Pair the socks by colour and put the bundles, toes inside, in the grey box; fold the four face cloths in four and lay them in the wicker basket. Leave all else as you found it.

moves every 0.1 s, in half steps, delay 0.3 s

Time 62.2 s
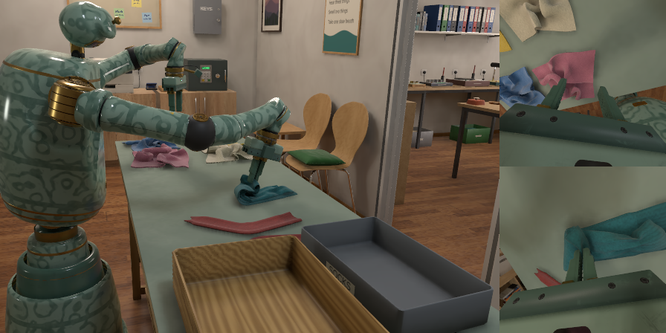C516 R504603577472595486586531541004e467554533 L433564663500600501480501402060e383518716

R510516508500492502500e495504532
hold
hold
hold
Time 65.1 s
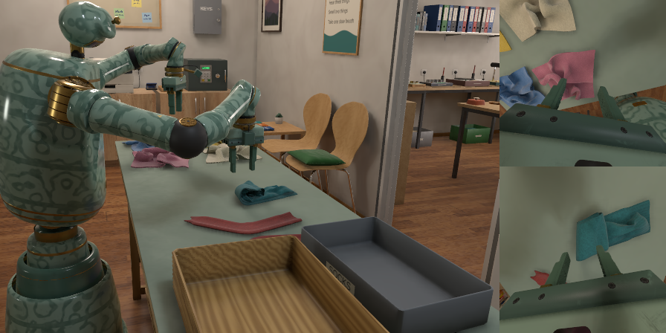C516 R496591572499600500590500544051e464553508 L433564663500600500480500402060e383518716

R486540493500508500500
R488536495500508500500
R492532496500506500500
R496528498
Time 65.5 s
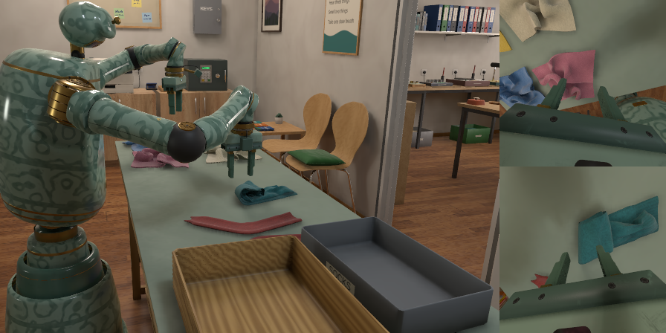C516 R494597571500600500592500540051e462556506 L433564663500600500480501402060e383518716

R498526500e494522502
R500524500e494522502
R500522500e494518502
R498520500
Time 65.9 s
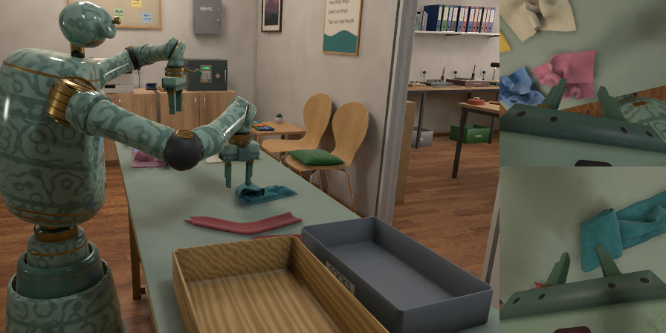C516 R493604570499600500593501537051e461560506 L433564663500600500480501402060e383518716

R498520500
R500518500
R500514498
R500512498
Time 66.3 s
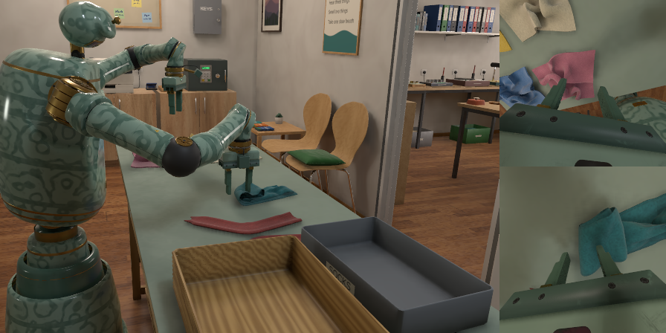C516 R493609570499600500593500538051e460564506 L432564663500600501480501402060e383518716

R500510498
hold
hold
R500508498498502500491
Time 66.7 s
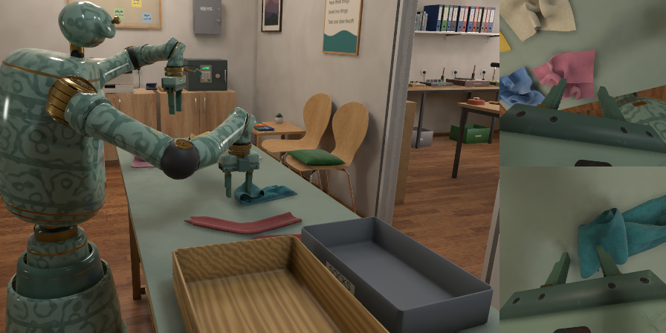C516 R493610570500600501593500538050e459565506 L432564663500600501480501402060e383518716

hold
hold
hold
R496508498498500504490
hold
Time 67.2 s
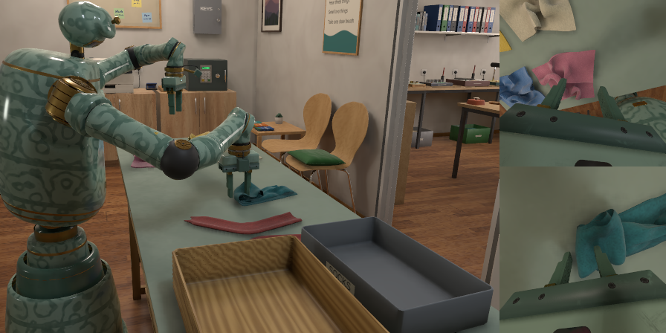C516 R494610571501600500593499537042e459565506 L432564663500600500480501402060e383518716

R496506498500500502497
hold
R496508496498500502490
hold
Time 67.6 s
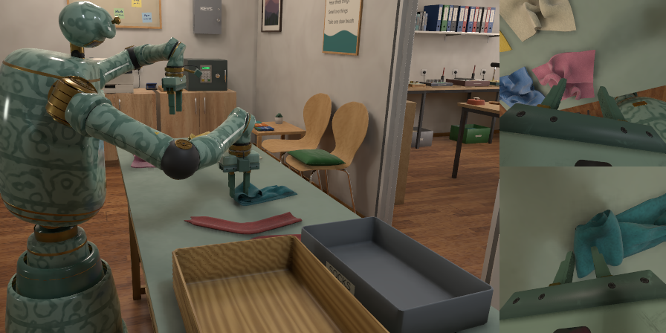C516 R494610571501600500593499537030e459565506 L432564663500600500480501402060e383518716

R496506498
hold
R496506498500500504490
hold
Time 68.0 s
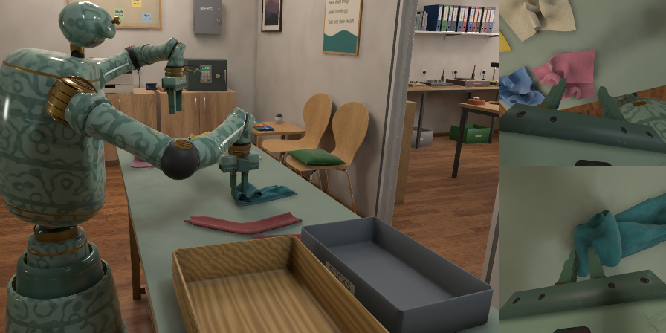C516 R493610570501600500593499537020e459565506 L432564663500600500480501402060e383518716

hold
hold
R498506500498500500495
R498504500498500500495
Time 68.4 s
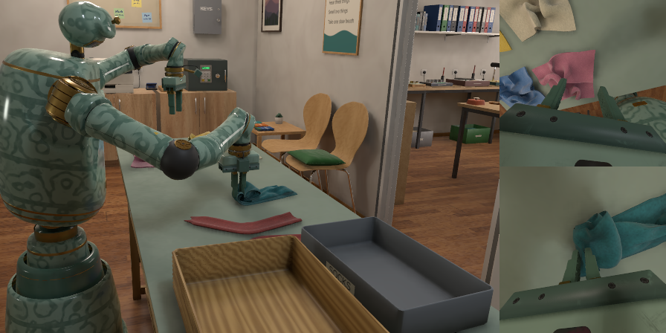C516 R493611570500600501593500537011e459565506 L432564663500600501480501402060e383518716

hold
hold
hold
R500504498500500502490
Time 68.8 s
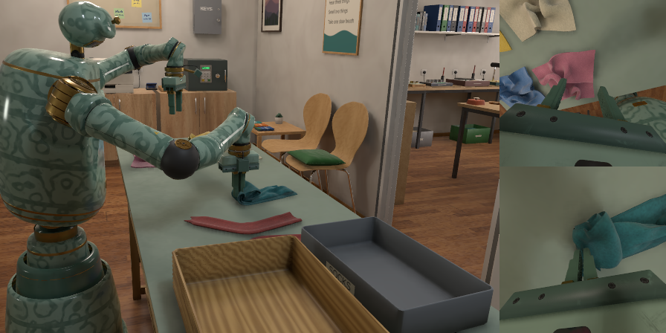C516 R493611570500600500593500537005e459565506 L432564663500600501480501402060e383518716

hold
hold
R498504500500500500500
hold
hold
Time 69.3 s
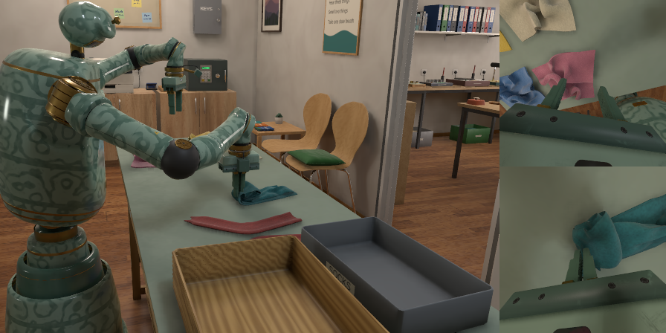C516 R493611570500600500593500537004e459565506 L432564663500600501480501402060e383518716

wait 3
R502488500
R506474502
R508468504500498502500
R510466506
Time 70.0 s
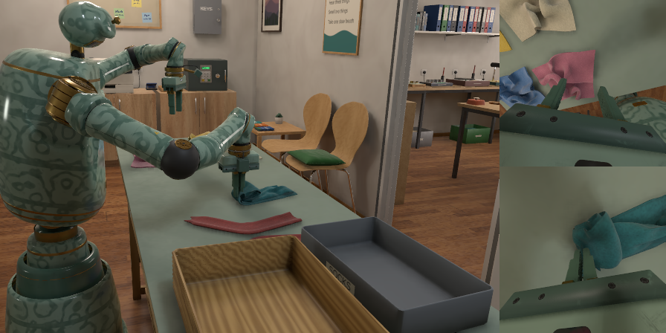C516 R493610570500600500593500537004e460564506 L432564663500600501480501402060e383518716

R512468507500498500500
R514472509
R516476509500498500500
R518476511
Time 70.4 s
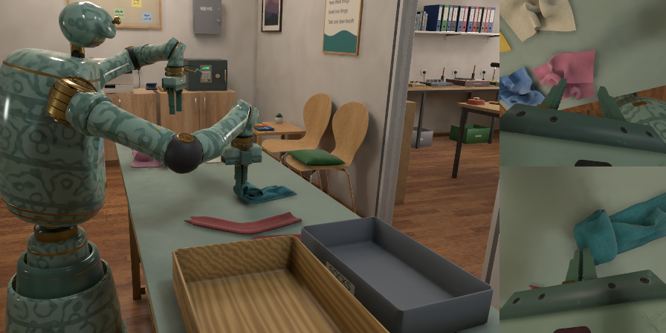C516 R495603571499600500592501538004e462560508 L433564663500600501480501402060e383518716

R523476513500498498500
R525480515
R527482515500498498500
R529486517500496500500
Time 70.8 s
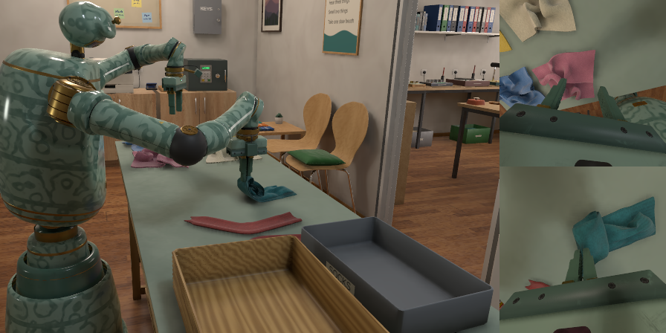C516 R500598574499600500592501539004e464556513 L433564663500600501480501402060e383518716

R529490517
R527496517502498498500
R527500515502498498500
R529502515500498498500
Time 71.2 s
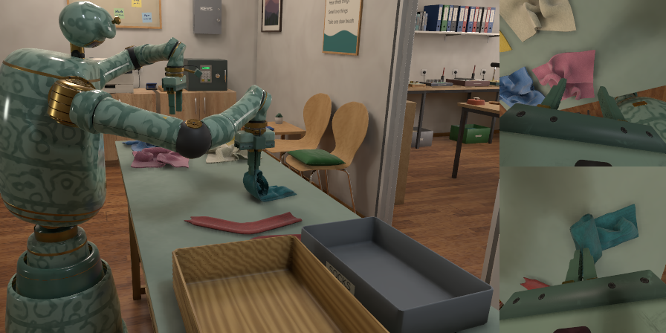C516 R506595577499600500591501542004e466554520 L433564663500600501480501402060e383518715

R529504517500498498500
R529506517500496498500
R529510517
R529512517
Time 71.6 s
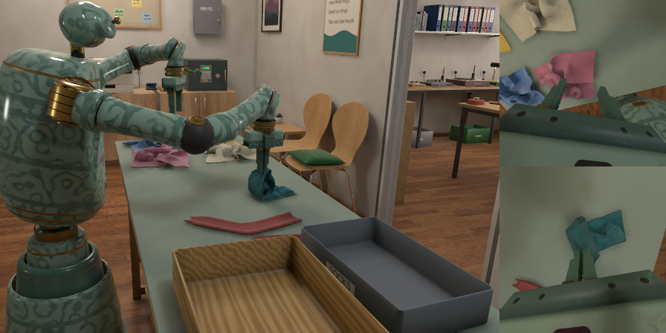C516 R512595581499600500590501543004e467554527 L433564663500600501480501402060e383518715

R516506509502498498500
R504500502
R500500498
hold
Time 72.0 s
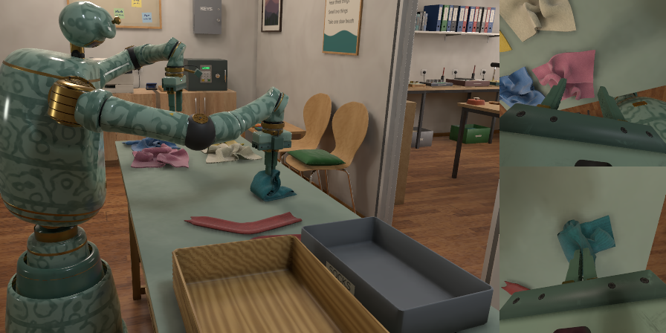C516 R518597584499600500589501545004e467554534 L433564663500600501480501402060e383518715

R500500502
R508504506
R518508511
R521510513500498500500
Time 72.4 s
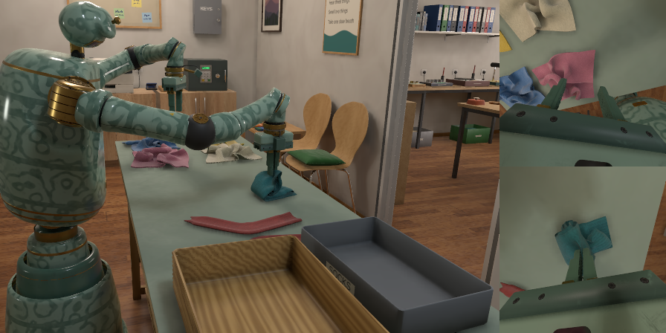C516 R519597584500600500589500545004e467554534 L433564663500600501480501402060e383518716

R519512513
R517514511500498498500
R516514509500498496500
R514516509
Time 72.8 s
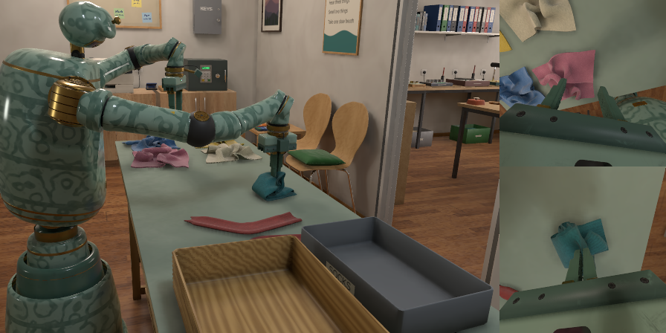C516 R522600587499600500589501546004e467553542 L433564663500600501480501402060e383518716

R514518507502500496500
R512522507502500494500
R510522506502500494500
hold
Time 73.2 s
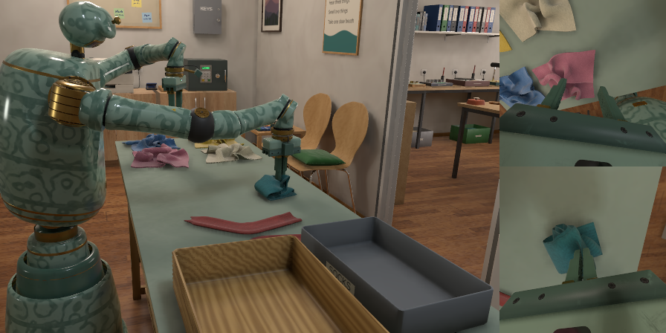C516 R525603589500600500588500547004e466552547 L433564663500600501480501402060e383518715

R502504500
hold
hold
R498498500502500500510
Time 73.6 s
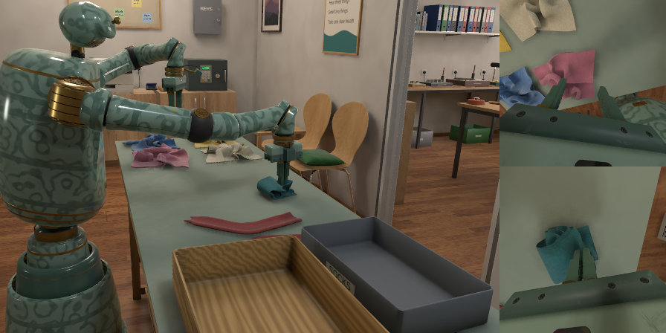C516 R527607590503600501588497547004e466553548 L433564663500600501480501402060e383518716

R498498500502500500509
R500498500500500500513
hold
R498494500500500500512
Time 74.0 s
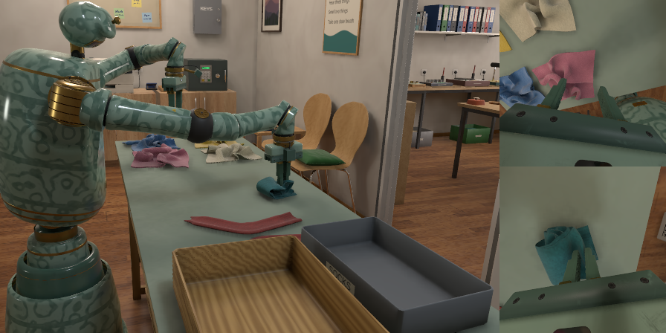C516 R527607590503600502588497547014e466553548 L433564663500600500480501402060e383518716

R498480498
R498466498500500500509
R494454496
R490448494500500502529
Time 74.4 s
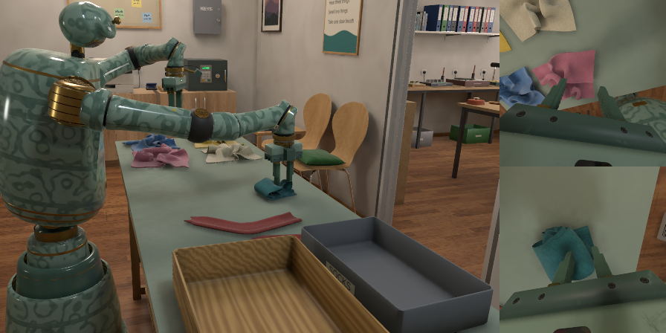C516 R527606590503600502588497547034e466552548 L433564663500600500480500402060e383518716

R488452491498500502500
R482462491498500504528
R471472485498500504500
R467478483498500504500
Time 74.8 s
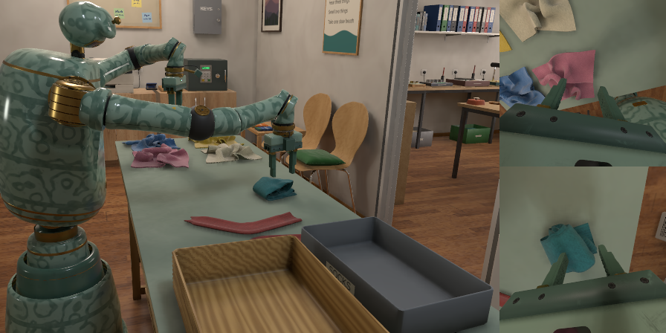C516 R526596589502600501588497547072e467549544 L433564663500600500480501402060e383518716

R479488487
R492496496
hold
hold
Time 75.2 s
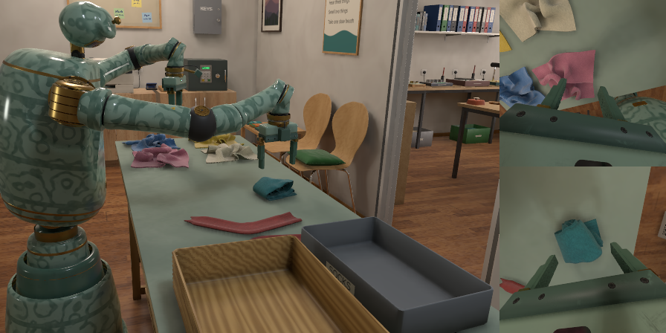C516 R521590586501600500589499547100e468550538 L433564663500600500480500402060e383518716

R494518496500500502505
R488536493500500500510
R488542491
R492538492500500500500
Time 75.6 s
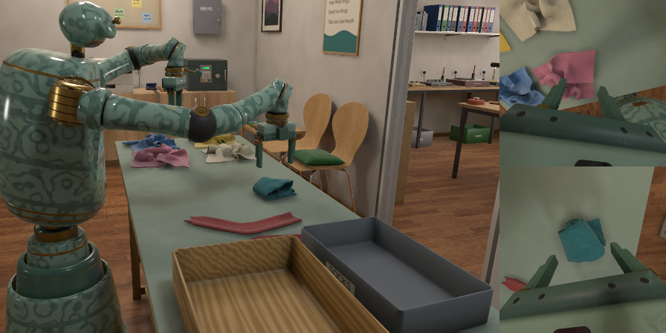C516 R520591586500600500589500546101e468551538 L433564663500600500480501402060e383518716

R496534498
R498532500
R500528500
R500524500
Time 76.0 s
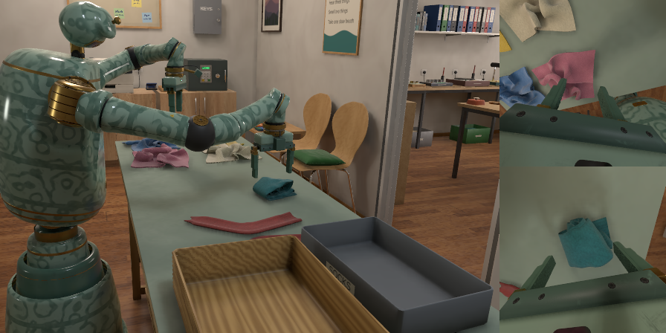C516 R518600585500600500589500547110e466557535 L433564663500600500480501402060e383518716

R502522502
R502520502
R502520502
R502518502
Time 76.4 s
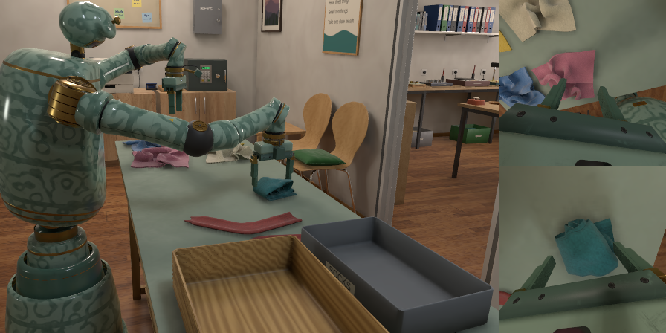C516 R518606585500600500588500547110e466559536 L433564663500600501480501402060e383518716

R504514502
R504512502
R504512502
R504510504
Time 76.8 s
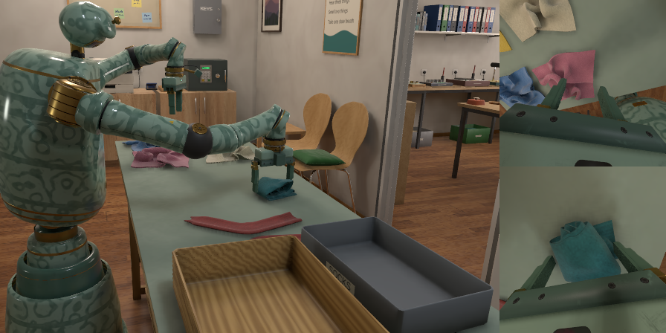C516 R519610585499600500588501547110e465561537 L433564663500600501480501402060e383518716

hold
hold
hold
hold
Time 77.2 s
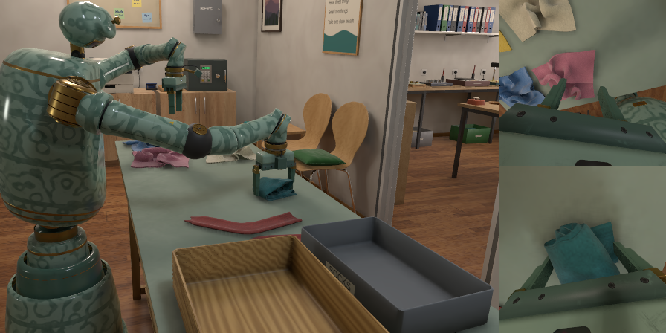C516 R520613586499600500588501547110e465561539 L433564663500600501480501402060e383518716

R500500498500500500497
hold
R500500500
R500500500500500500497
hold
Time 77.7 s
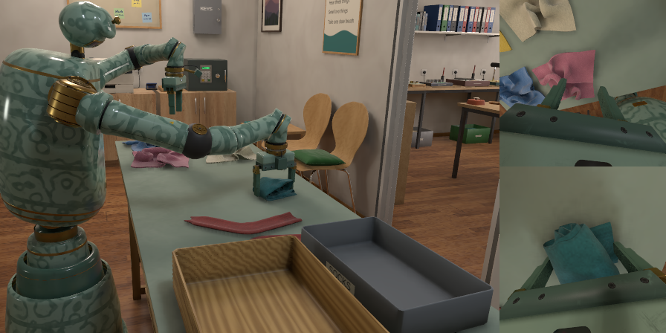C516 R520613586500600500588500547107e465561539 L433564663500600500480501402060e383518716

R498500500500500500497
hold
R498498498500500500497
hold
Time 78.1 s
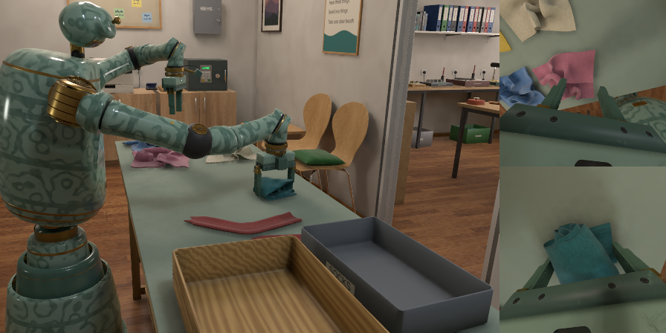C516 R520613586500600500588500547101e465561539 L433564663500600500480501402060e383518716

R500500500500500502497
R500500500
R500500500500500500497
hold
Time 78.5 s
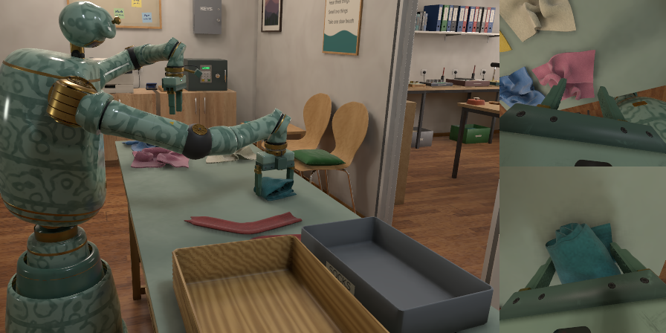C516 R520613586500600500588500547095e465561539 L433564663500600501480501402060e383518716

R498500500500500500497
hold
R498500498500500500497
hold
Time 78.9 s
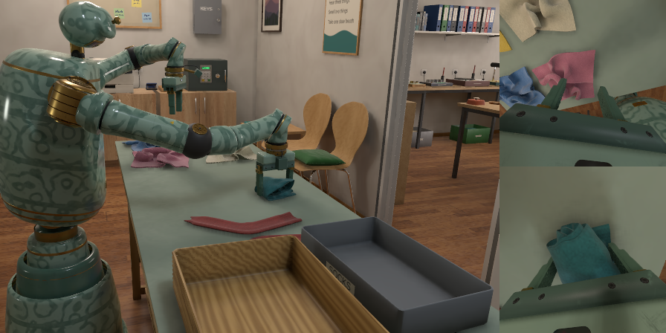C516 R520613586500600500588500547089e465561539 L433564663500600501480501402060e383518716

hold
R500500500500500500497
hold
R498498500498500500497
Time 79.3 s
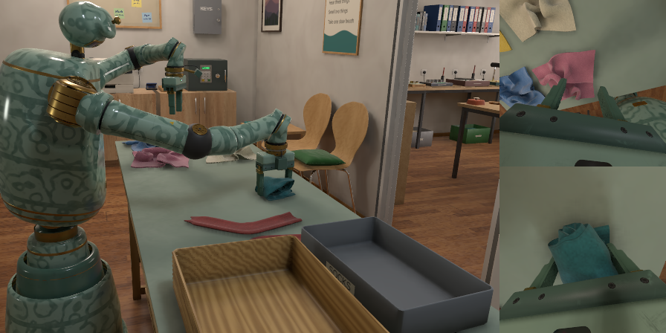C516 R520613586500600500588500547086e465561539 L433564663500600500480501402060e383518716

hold
R500500500500500500497
hold
R498500500500500502497
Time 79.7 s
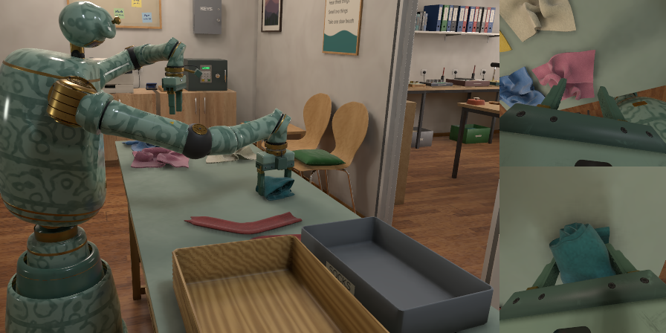C516 R520613586500600500588500547081e465561539 L433564663500600500480501402060e383518716

hold
R498498500500500500497
hold
R500500498500500500497
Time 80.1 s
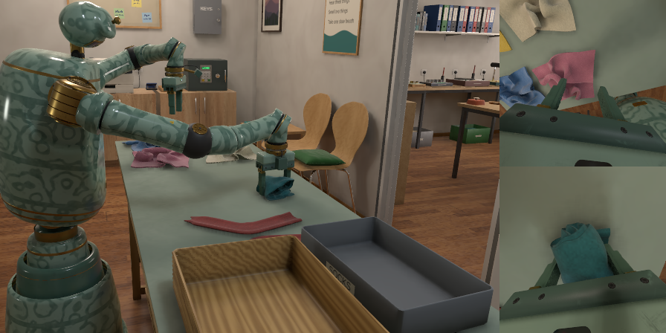C516 R520613586499600500588501547075e465561539 L433564663500600501480501402060e383518716

hold
R500500500500500500497
hold
hold
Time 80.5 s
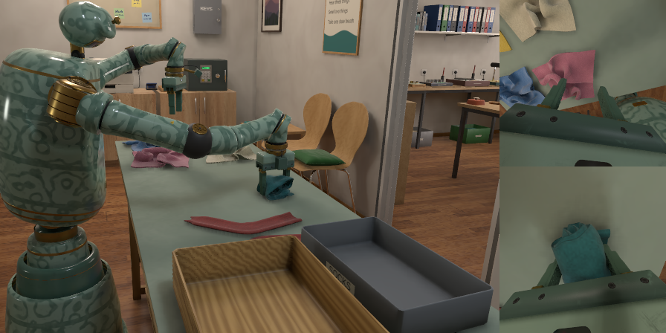C516 R520613586500600500588500547069e465561539 L433564663500600500480501402060e383518716

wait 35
R498500498500500500497
R498500498500500500496
hold
R500498500500500500497
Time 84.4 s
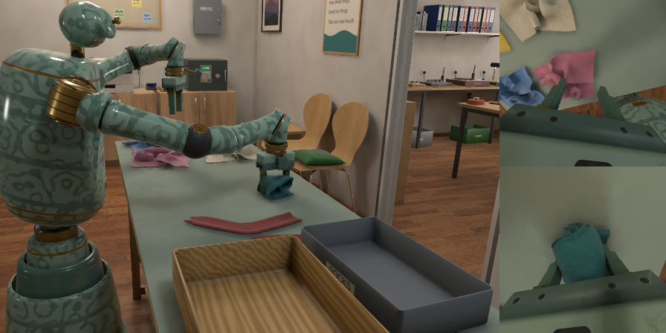C516 R520613586500600500588500547064e465561539 L433564663500600500480501402060e383518716

hold
R498500500500500500497
hold
R500500500500502500497
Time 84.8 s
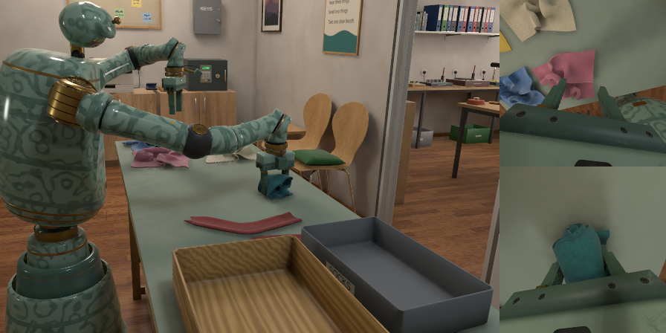C516 R520613586500600500588500547060e465561539 L433564663500600500480501402060e383518716

hold
R498498500500500500497
hold
R500500498500500500497
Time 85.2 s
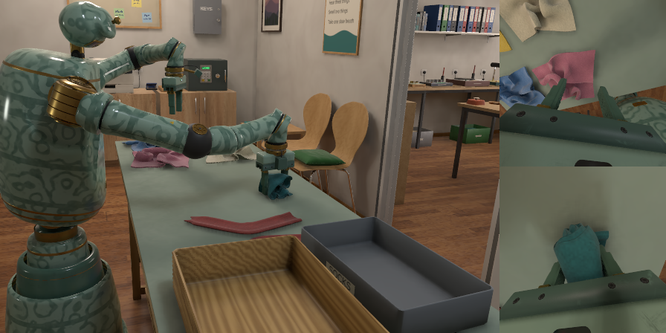C516 R520613586500600500589500546054e465561539 L433564663500600500480501402060e383518716

R500500498
R498500500500500500497
hold
R500500500500500500497
